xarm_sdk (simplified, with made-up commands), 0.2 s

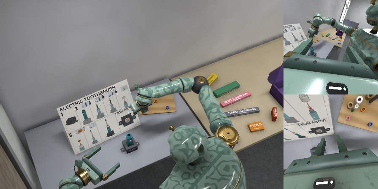R 582 -170 146, 30 -9 -95, -26 -96 0, 36. L 409 203 343, -3 -100 -7, -100 3 2, 110. Base. Camera -254 666 1729, 44 -46 -77, -74 -67 -2
right.set_servo_cartesian([581.5, -170.1, 145.9, 179.8, -18.1, -15.2])
right.set_gripper_position(275)
left.set_servo_cartesian([409.2, 203.3, 343.2, 163.8, -85.8, -75.6])
left.set_gripper_position(850)
base.move(0.0, 0.0, 0.0)

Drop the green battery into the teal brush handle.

right.set_servo_cartesian([602.2, -216.7, 134.1, 179.4, -20.9, -12.6])
left.set_servo_cartesian([409.2, 203.0, 343.3, 164.2, -85.8, -76.0])
base.move(0.1, 0.1, 0.0)
